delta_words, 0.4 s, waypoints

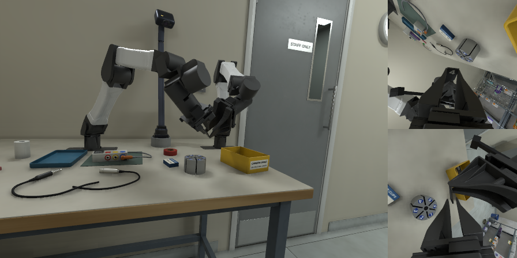R 38 73 605, 60 72 34, 71 -68 17, 17. L 59 89 639, -72 51 -47, 68 43 -59, 24. Camera 1057, 1 12 99, 100 -5 0

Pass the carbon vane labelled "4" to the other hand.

R right 1 close 6 L right 0 tipaway 0 close 3
